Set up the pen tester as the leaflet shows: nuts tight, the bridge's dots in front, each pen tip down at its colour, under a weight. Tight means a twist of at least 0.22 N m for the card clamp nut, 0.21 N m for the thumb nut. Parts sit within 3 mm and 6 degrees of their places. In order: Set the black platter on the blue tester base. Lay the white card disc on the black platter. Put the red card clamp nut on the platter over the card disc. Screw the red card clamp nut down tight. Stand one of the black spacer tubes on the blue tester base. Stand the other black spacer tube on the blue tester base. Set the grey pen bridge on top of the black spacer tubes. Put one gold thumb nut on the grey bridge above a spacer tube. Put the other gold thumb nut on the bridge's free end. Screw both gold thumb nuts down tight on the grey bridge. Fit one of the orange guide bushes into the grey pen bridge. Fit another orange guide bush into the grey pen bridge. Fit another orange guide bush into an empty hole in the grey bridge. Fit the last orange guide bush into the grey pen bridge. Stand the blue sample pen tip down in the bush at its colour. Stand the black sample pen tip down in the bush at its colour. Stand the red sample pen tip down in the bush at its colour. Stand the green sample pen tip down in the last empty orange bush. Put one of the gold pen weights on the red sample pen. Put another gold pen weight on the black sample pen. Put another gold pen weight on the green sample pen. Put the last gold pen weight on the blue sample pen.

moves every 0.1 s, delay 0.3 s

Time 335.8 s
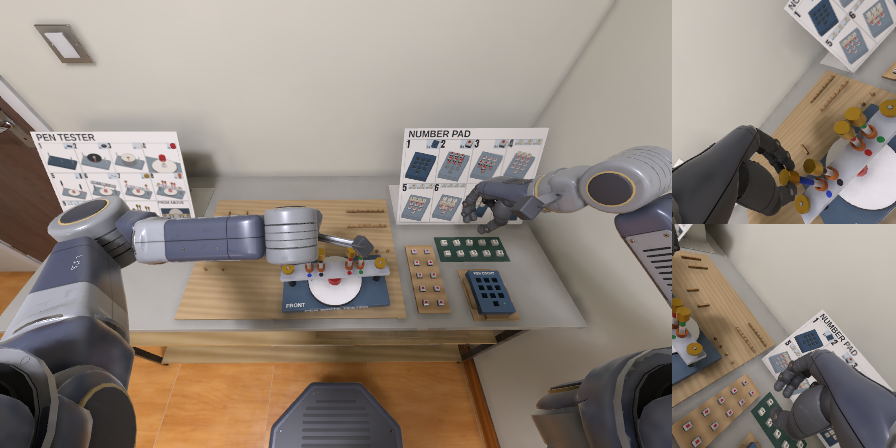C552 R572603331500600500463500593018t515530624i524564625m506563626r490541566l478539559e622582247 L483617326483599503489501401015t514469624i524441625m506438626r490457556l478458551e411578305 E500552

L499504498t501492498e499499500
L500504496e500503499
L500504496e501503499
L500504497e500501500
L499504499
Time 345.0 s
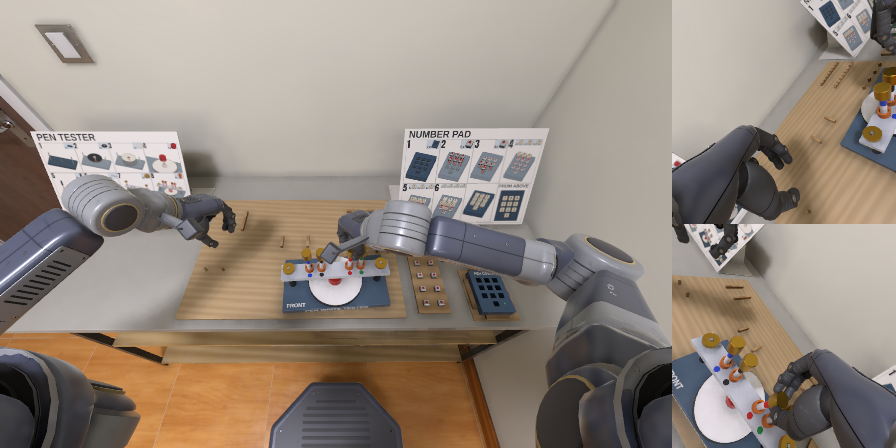C552 R507622327500600500459500591014t515531624i524560625m506560625r490541557l479540552e595587295 L434616333500600500462500408031t515476625i524431625m506430626r490460566l479461560e374578249 E500552

R503501499r500501499
hold
hold
hold
R500500499t500505499i500497499m500498499
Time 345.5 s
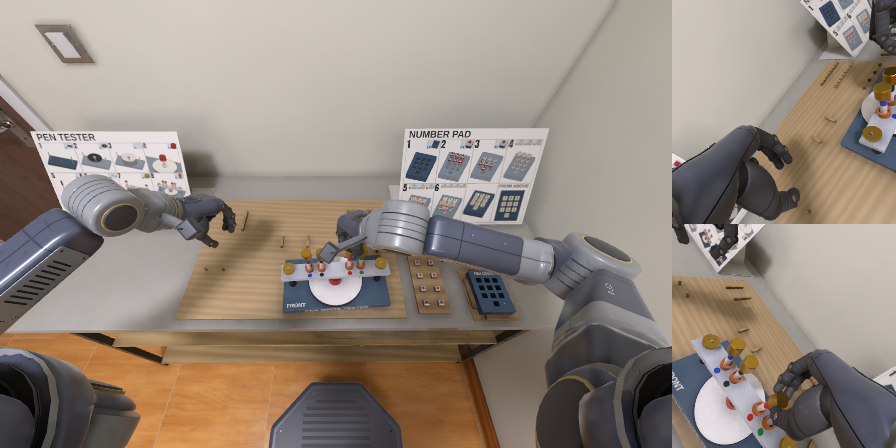C552 R507622327500600500459500591014t515531624i524560625m506560625r490542556l478541551e595588295 L434616333500600500462500408031t515476625i524431625m506430626r490460566l479461560e374578249 E500552

Rt499500500i500499500m500499500
Rt500499500i500502500m500502500
Rt500498500i500503500m500503500
Rt501497500i500504500m500504500
Rt500494500i500507500m500507500r500499502l500499502
Rt500496500r500497503l500499504
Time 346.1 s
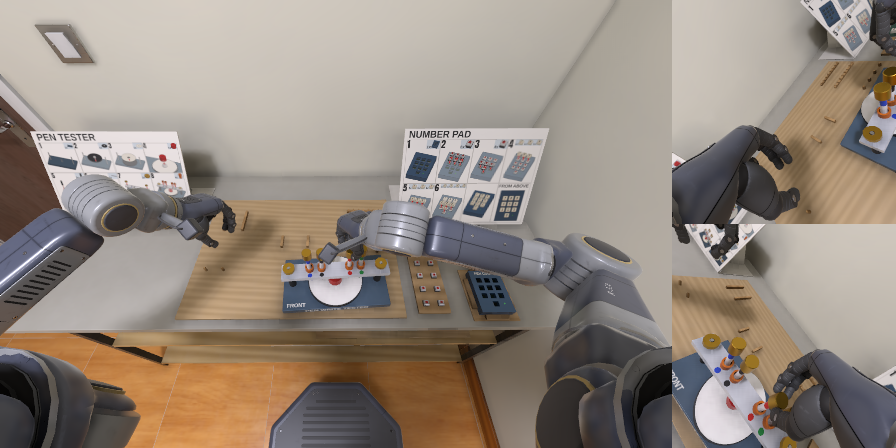C552 R507622327500600500459500591017t514529624i524561625m506561625r490543556l478541551e595588295 L434616333500600500462500408031t515476625i524431625m506430626r490460566l479461560e374578249 E500552

Rm500504500r500498506l500499503
Rr500499504l501498503
Ri500501500l501498503
R501497499r500500502l501499503
R501494499r500500502
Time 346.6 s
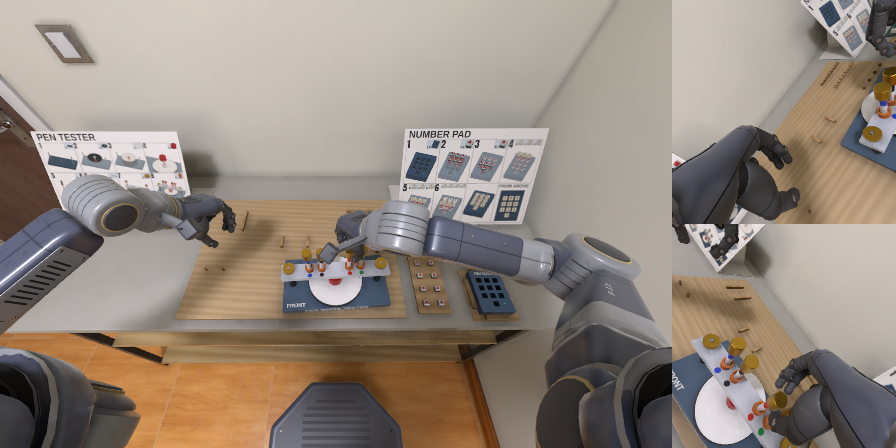C552 R507622327500600500459500591030t515524624i524569625m506569625r490540560l478540555e595588295 L434616333500600500462500408031t515476625i524431625m506430626r490460566l479461560e374578249 E500552

R500490499r500500502l500500502e500492505
R500486499r500500502
R506485499r500500502
R516489500l500501501
R528492501
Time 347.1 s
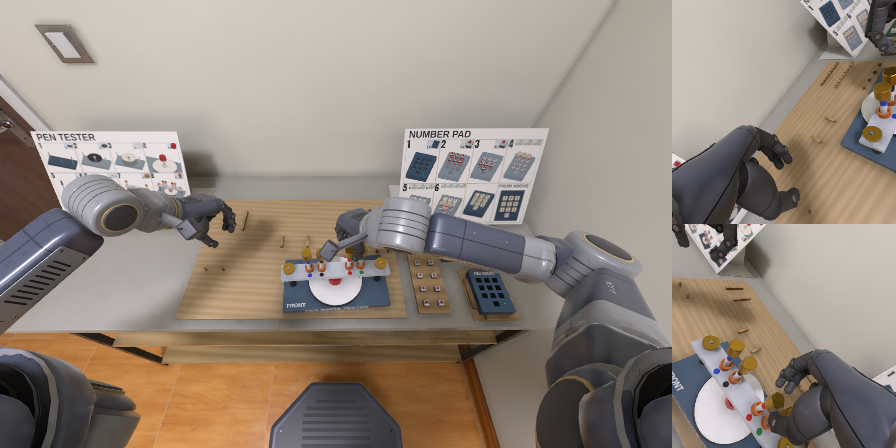C552 R507620327500600500459500591031t515524624i524570625m506570625r490540564l479539558e595586296 L434616333500600500462500408031t515476625i524431625m506430626r490460566l479461560e374578249 E500552

R540494503
R548496503500501500500e536499460
R552499503500502500500e536499453
R553500503e530500450
R553501504500501500500e524502449
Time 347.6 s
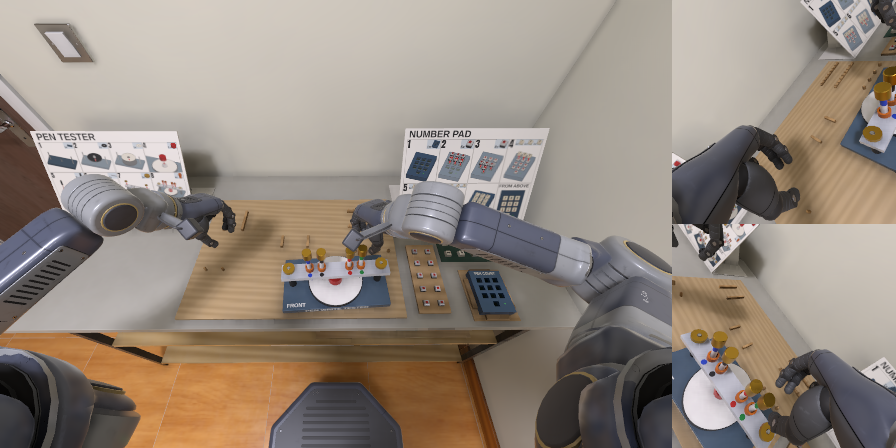C552 R518614328500600500459500591031t515524624i524570625m506570625r490540566l478539560e604584288 L434615333500600500462500408031t515476625i524431625m506430626r490460566l479461560e375577249 E500552

R552501504500502500500e518501453 L500500499
R548501503e513500459
R541501503500501500500e508500467
R534501502e505500475
R526501502
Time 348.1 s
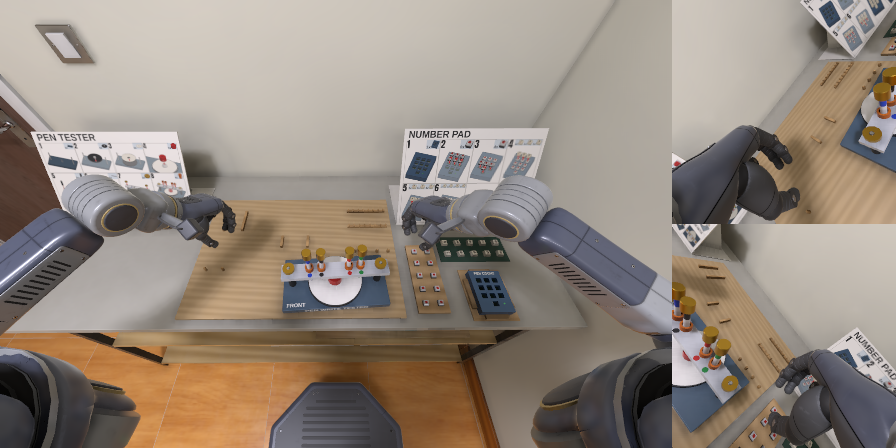C552 R547615330500600500462500593031t515524624i524570625m506570625r490540566l478539560e619584262 L434616333500600500462500408031t515476625i524431625m506430626r490460566l479461560e374578249 E500552

R519500501
R511500500
R504500499
R501499499
R500499499
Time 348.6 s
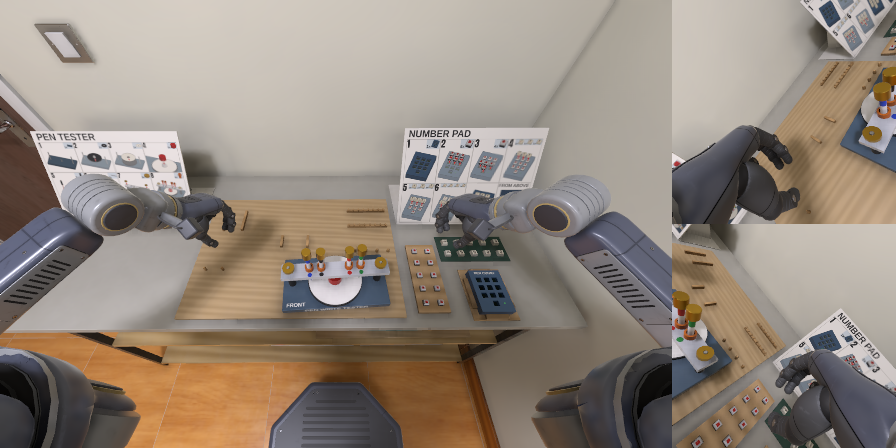C552 R564615332500600500463500593031t515524624i524570625m506570625r490540566l478539560e621584249 L434615333500600500462500408031t515476625i524431625m506430626r490460566l479461560e374577249 E500552

hold
L506499498t500499500i500501500m500502500e500496505
L516499497
L528499495500499500500
L539499493500498500500
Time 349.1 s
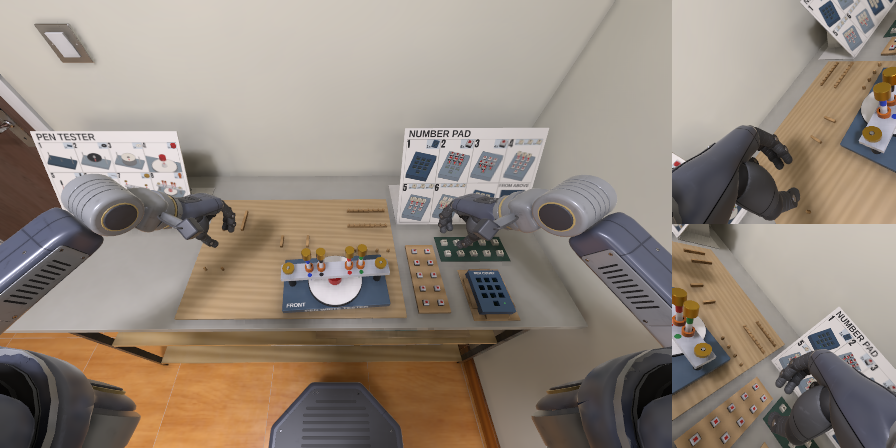C552 R565615332500600500463500593031t515524624i524570625m506570625r490540566l478539560e621584248 L435615333500600500462500407031t515476625i524431625m506430626r490460566l479461560e374577249 E500552

L546499493500497500500
L550499493500496500500e514499548
L552498492500496500500
L552497492500496500500
L549498492500496500500
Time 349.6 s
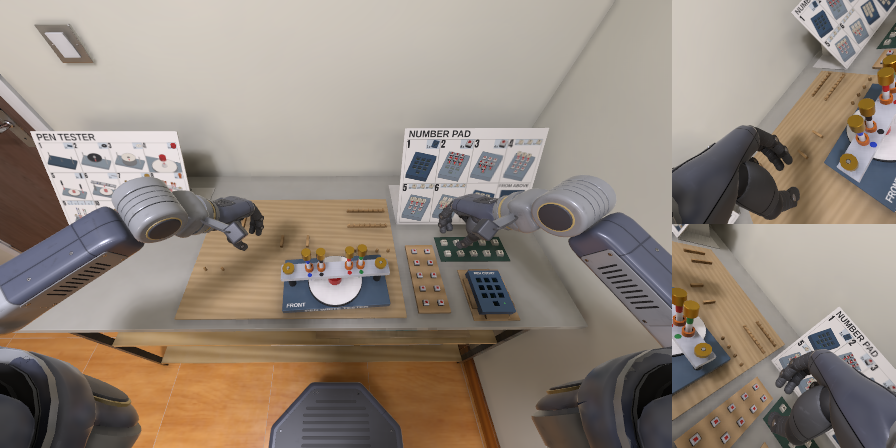C552 R565615332500600500463500593031t515524624i524570625m506570625r490540566l478539560e621584248 L454615330500600500465500406029t515475625i524431625m506432626r490460566l479461560e377578262 E500552

L546499492501497500500e538499548
L540499493e535498539
L532499495500499500500e530500529
L523501496e524502519
L515503496e514502511
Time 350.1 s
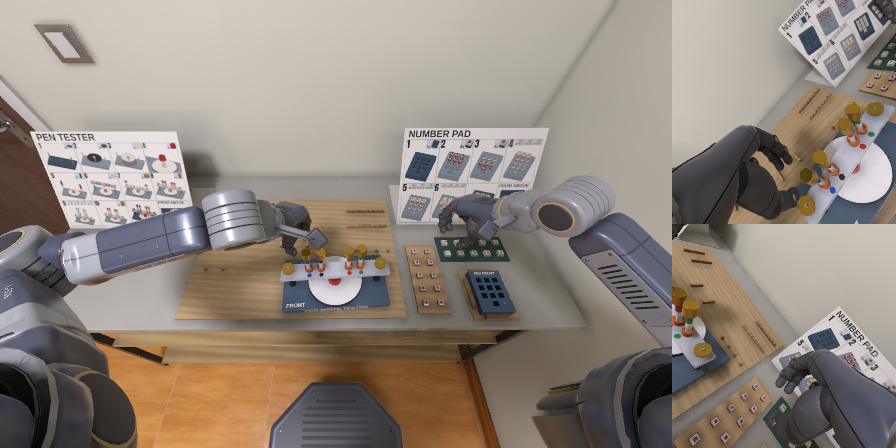C552 R565615332500600500463500593031t515524624i524570625m506570625r490540566l478539560e621584248 L480615326500600500471500404029t515475625i524431625m506432626r490460566l479461560e393578291 E500552

L508504497e508501506
hold
hold
hold
L500507500
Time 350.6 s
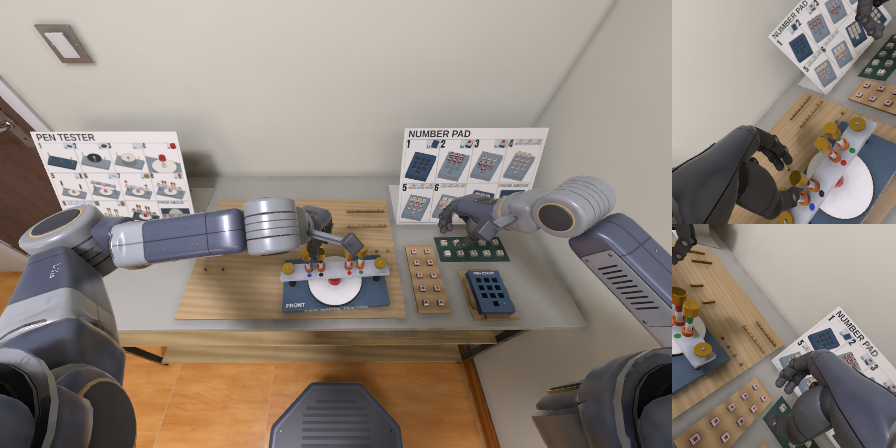C552 R565615332500600500463500593031t515524624i524570625m506570625r490540566l478539560e621584248 L490616325499600500472500404029t515475625i524431625m506432626r490460566l479461560e404578301 E500552

L500514500
L500516499
L500512499
L499506499
hold
L499500499
